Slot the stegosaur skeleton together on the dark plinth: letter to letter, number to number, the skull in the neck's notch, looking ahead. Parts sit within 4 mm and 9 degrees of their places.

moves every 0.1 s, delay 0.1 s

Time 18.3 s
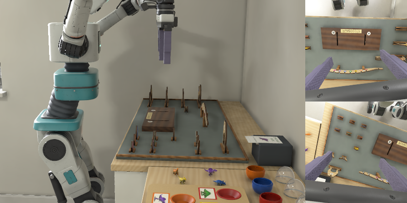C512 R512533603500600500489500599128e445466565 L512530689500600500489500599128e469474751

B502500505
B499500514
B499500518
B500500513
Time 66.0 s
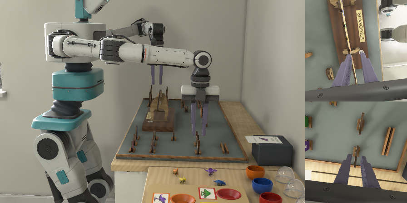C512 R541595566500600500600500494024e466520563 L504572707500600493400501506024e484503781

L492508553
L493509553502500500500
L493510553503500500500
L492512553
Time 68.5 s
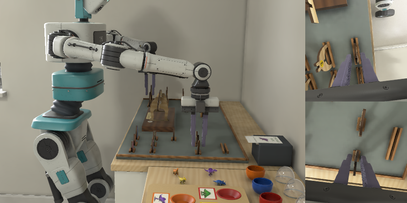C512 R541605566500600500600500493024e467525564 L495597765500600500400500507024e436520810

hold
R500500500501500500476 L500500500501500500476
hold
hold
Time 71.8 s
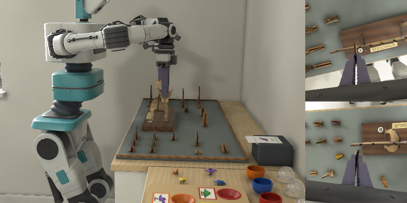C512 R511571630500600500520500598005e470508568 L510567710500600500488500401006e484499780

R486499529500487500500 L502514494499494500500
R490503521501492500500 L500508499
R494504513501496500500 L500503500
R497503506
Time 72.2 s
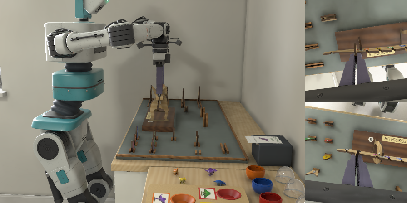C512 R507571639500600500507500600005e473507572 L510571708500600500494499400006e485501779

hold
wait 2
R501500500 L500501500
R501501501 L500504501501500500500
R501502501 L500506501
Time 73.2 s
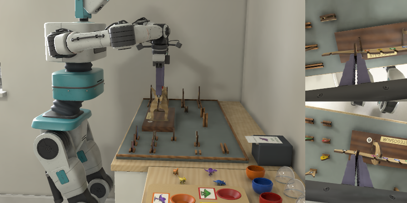C512 R506573641500600500506500600005e473509573 L510575709500600500494500400006e486502779

R500507500 L500515500
R500509499500500501500 L500511499
R500511500 L500506499
R500514499
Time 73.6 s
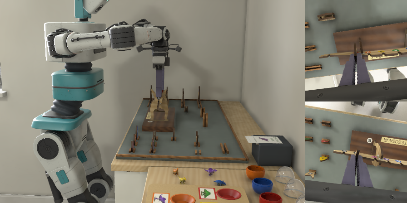C512 R506575641499600500506500600005e473510573 L510579708500600501494501400006e486504779

R500514499
R500511500
R500506500
R500502500 L500502500
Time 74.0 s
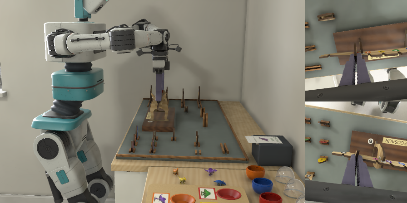C512 R506579640499600500506500600005e474512573 L510579708500600501494501400006e486504779

R500500500 L500501500
L500500500
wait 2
R500500500500500500519 L500500500500500500519
hold
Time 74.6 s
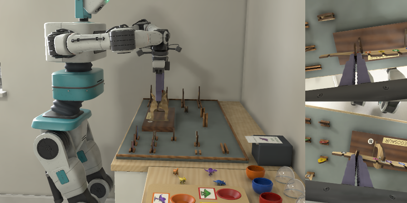C512 R506579640499600500506500600005e474512573 L510579708500600500494500400006e486504779

hold
hold
hold
hold
R500497500 L500497500
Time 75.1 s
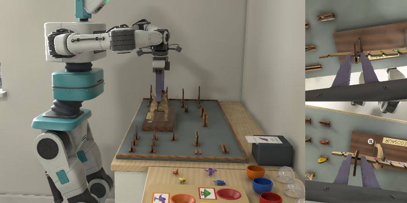C512 R506579640499600500506500600024e474512573 L510579708500600501494500400025e486504779

R500491500 L500491500
R501483499500502500500 L501486500
R502476498500504500500 L501484501
R505476492500508500500 L504486506500503500500
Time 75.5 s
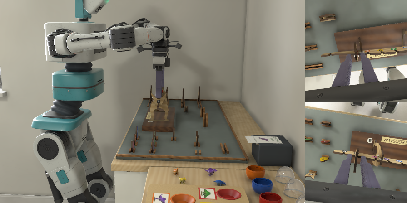C512 R506574640499600500508500600024e473510573 L511574708500600500494500400025e486503779

R511481484500513500500 L509490515500509500500
R516488478500516500500 L512496521500514500500
R518496476500518500500 L514499524500517500500
R518501475499518500500 L515501525500519500500
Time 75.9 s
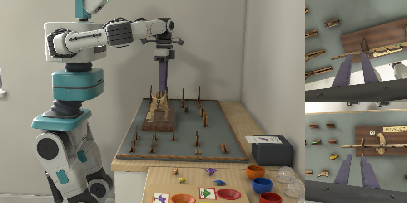C512 R512566633499600501528499596024e471506570 L514571715500600500478500402025e483502782

R517505475499518500500 L515502524500519500500
R516507477500518500500 L514503523500519500500e492503509
R516508478500519500500e496500494 L513503522500519500500e492503508
R515508478499519500500 L513503521500519499500e493502507
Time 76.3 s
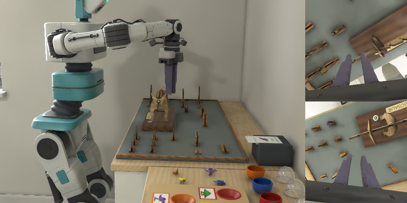C512 R520569621499600501557500582024e469507567 L521572727499600500448500414025e478505788

R515508479499518499500 L513504521500519499500
R515510479500518499500 L513504521501519500500
R515511479500518500500 L513505521501519500500
R514512480500518500500 L513505520500519500500
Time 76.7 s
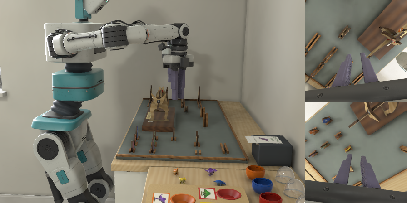C512 R526573612499600500577500563024e468509565 L527573736500600500426500433025e476507791

R514512480500518499500 L512506520500519500500
R514512480500518499500 L512506521500519499500
R514514480499518500500 L512506520500519499500
R514515480499518500500 L513507520500519500500
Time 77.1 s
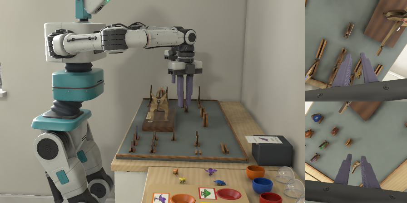C512 R532578604500600501590500543024e468511565 L532576744500600500412500453025e474508792

R514516481500518499500 L513508521500519500500
R514518480500519499500 L513508522500519499500
R514520480500519500500 L513510522501519499500
R514522482500517500500 L514513522501519500500
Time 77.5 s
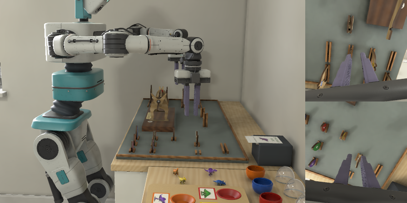C512 R538585595500600501599500516024e469515565 L537579753500600500402500480025e474511793

R512525484499516499500 L514516521500519500500
R508523488499513499500 L510516517500515500500
R505518493500507500500 L506514511500509499500
R502511497500503500500 L503510505
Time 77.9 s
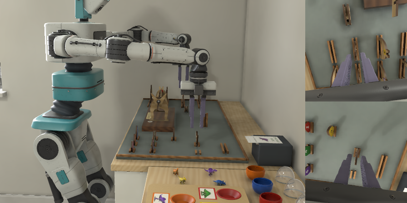C512 R542595589500600500600500494024e470520568 L542586761500600500400500504025e474513793

R501505500 L502505502500501500500
R500501500
hold
hold
R500504500 L499505500
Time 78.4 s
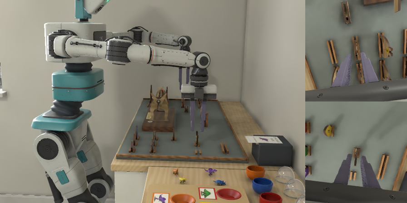C512 R543597589500600500600500493024e471521568 L543588762500600500400500507025e475514793

R501509501500499500500 L499510500501500500500
R501514501 L499513500
R500514500 L500512500e501500499
R500512500 L500510500
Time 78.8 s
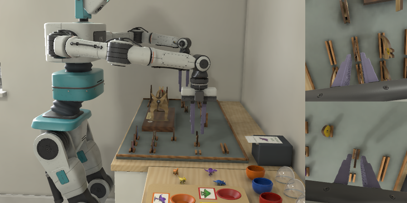C512 R543601589500600500600500494024e471523569 L543591762500600501400500507025e475515793

R500509500 L500505500
R500506500 L500503500
R500504500
hold
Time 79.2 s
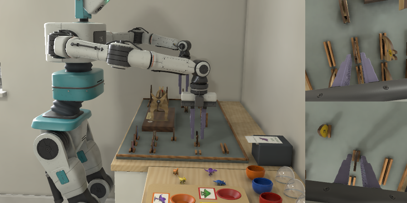C512 R543605589500600500600500494024e471525569 L543594762500600500400500507025e475515792

hold
R500500500500500499476 L500500500500500500476
hold
R500500500500500500500
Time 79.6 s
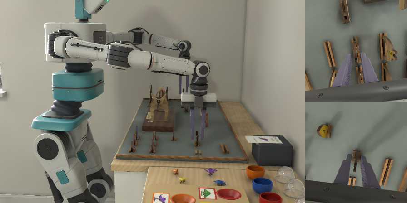C512 R543606589500600500600500494024e471525569 L543594762500600500400500507025e475515792

hold
hold
hold
R500499500 L500499500
R500493500 L500494500
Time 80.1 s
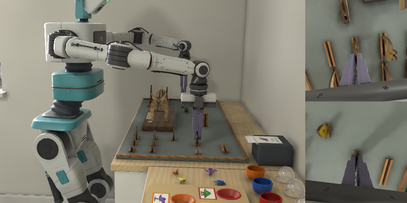C512 R543606589500600500600500494005e471525569 L543594762500600500400500507006e475515792

R500486501500498500500 L500487500
R497479503500493500500 L498478496500496500500
R494474506500487500500 L495471492500491500500
R491473510500482500500 L492466485500486500500
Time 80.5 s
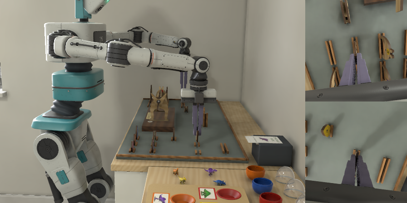C512 R542600590500600500600500498005e471522568 L542589761500600500400500504006e475514793

R489476512500481501500 L489464479500483500500
R487480514500482501500 L488466476500482501500
R486482515500481501500 L487469475500482501500
R486483515500481500500 L487472475500482500500
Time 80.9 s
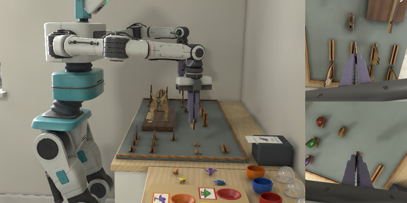C512 R538590595500600500597500525005e469517565 L538574753500600501402500480006e474509792

R486485516501482500500e496490496 L487473474500482500500e502485495
R486487516500482501500 L486475474499482500500
R486488516500481501500 L486477474499482501500
R486488516500481500500 L486479474500481501500
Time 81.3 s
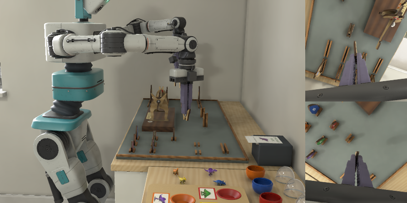C512 R531582602500600500584500555005e467513563 L531561741500600500413501452006e476502790

R486489516500482500500 L486479473500481500500
R485490516500482501500 L486481472500482500500
R484490517500481501500 L485483472500482500500
R484491518501481500500 L485485470500482500500
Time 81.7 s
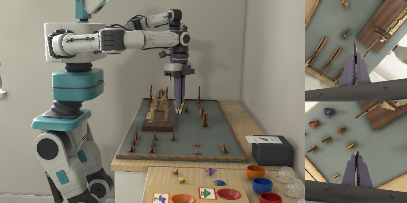C512 R525578608500600500568500574005e466511563 L526553730500600501427501432006e478499786

R484492518501482500500 L484486469499482500500
R484492518500482501500 L483490468499481501500
R484492519500481501500 L483495467499481500500e507486484
R483493520500481500500 L483503466500482500500
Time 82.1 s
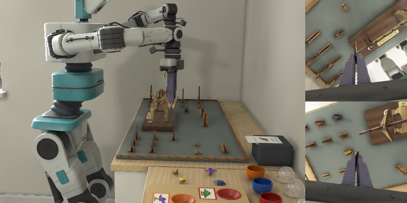C512 R518574616500600500544500590005e466510563 L519547717500600501449500414006e481494780

R481493521500482500500 L482511468500482500500
R480495522500482500500 L485523473499482500500
R481497522500484501500 L489533479499482501500
R485501517500489501500 L493536486499484501500
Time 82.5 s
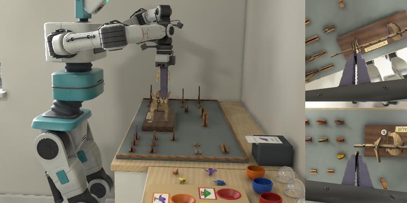C512 R510571625500600500517500598005e467508564 L512552703500600501474501404006e485490773

R491504511500494501500 L497533493500487500500
R495504505501498500500 L499524497500492500500
L499516499
L500508500500499500500
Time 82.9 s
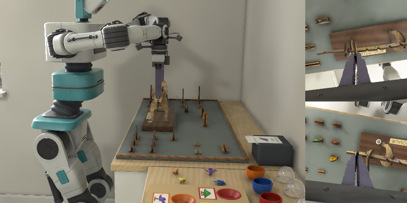C512 R505572631500600500506500600005e468509566 L510566699499600501493501400006e488495771

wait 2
L500500500
hold
R501501500 L500503500
L500505500
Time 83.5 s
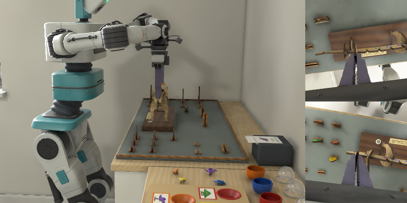C512 R505572631500600500506500600005e468509565 L510568699499600501494501400006e489496771

R501502501 L500506500
R500502501 L500507500e499499502
R500503500 L500510500
R500503500 L500511500500500499500
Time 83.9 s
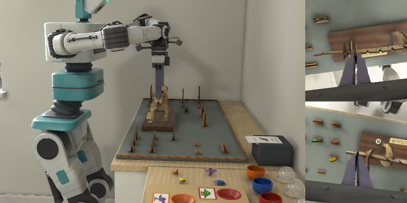C512 R506573631500600500506500600005e468509566 L510571699499600500494500400006e489496771

R500504500 L500514500
R500506500 L500514500
R500509500e500500500 L500510501
R500511499 L500505501
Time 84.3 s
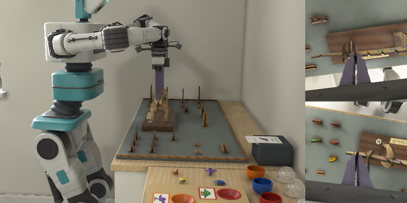C512 R506575631500600500506500600005e468510565 L510575699500600500494500400006e490498771

R500512500
R500513500
R500509500
hold
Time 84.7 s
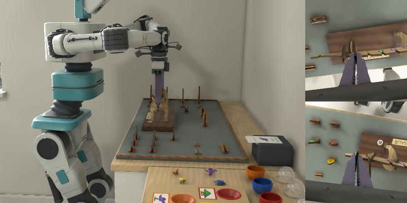C512 R505579631500600500506500600005e468511565 L510576699500600500494500400006e490498771

R500501500 L500502500
R500500500 L500501500
R500499500 L500500500
hold
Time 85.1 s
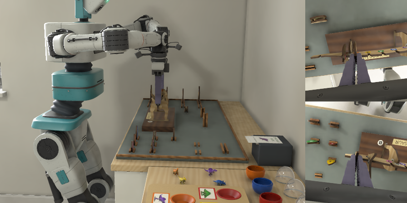C512 R505580631500600500506500600005e468512565 L510576699500600500494500400006e490498771

hold
R501500500500500500519 L500500500500500500518
hold
hold
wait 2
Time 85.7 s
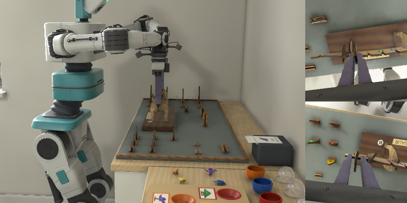C512 R506580631500600500506500600024e468512565 L510576699500600500494500400024e490498771

hold
R499496500 L500497500
R499490500 L500491500
R500485499501505500500 L500485501
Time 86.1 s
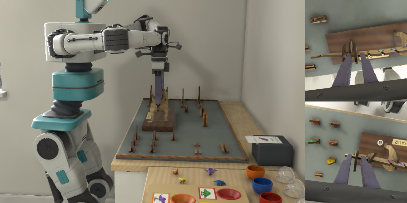C512 R505578631500600500506500600024e468511565 L510574699500600500494500400024e489497771

R500481496502512501500 L500483502
R499483492502517502500 L501486507500503500500
R498488488502518503500 L503491516500509500500
R497495485502518503500 L504496525500514501500
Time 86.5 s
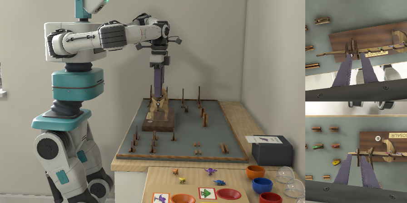C512 R505571627498600504528497596024e465508562 L510568703500600500488500401024e487496774

R497502484503518502500 L504499529500517500500
R497507485503518502500 L504501529500518500500
R498509486502518503500 L504502528500519500500
R498510487502518503500 L504503528501519500500
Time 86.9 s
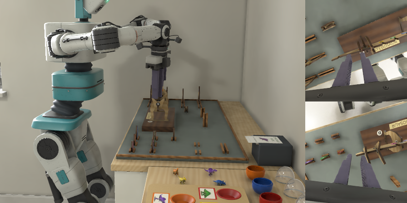C512 R504572622496600508551495586024e461510558 L512568714500600500465500406024e482499782

R499511488503518502500 L504504527501519500500
R499511488503518502500 L504504526500519500500
R498512489502518502500e489503491 L503504526500519500500e485505515
R498513490502518502500e489502492 L503505525500519500500
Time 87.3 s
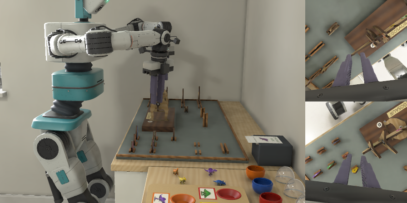C512 R503578616495599514575494566024e455513552 L514570727500600500437500422024e474503791

R499512491502518502500 L504505524500520500500
R499513491503518503500 L504505525501519500500
R500514491503518502500 L504505525501519500500
R500515491502518502500 L504506524500519500500
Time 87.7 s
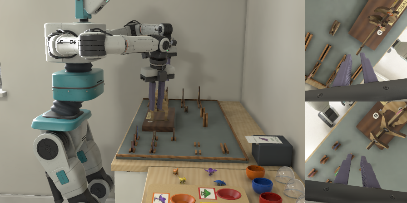C512 R503583612496598518589495546024e451515549 L515572737500600500419500441024e470506795

R499515492502518502500 L504507524500519500500
R499516493503518502500 L503508525500519500500
R499517493503518502500 L503508526500519500500
R500518494502518502500 L504509526500519499500
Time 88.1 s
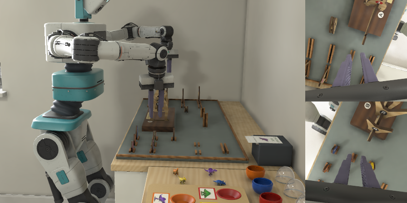C512 R503591608499597523599497516024e445519546 L517575749500600500405500470024e462510801

R500519495502518502500 L504511526500520499500
R500519496502515502500 L504513526501519500500
R500517497502509501500 L504516526501518500500
R500511499501504500500 L503517521500515500500e493502503
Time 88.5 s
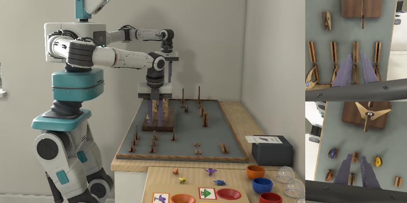C512 R503599607501597526600500495024e442522544 L519581760500600500400500498024e457514804

R500505500 L502516513500509500500
L501510506
L500505502501501500500
hold
